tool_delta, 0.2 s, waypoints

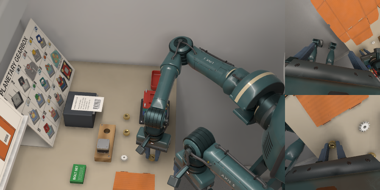R 62 1250 903, 0 100 1, -95 0 32, 23. L 153 1022 627, 0 100 0, -54 0 84, 110. Base. Camera 1268, 2 72 69, 100 -2 0

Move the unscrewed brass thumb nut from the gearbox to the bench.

R500500503500500501490 L500500500 B500500500
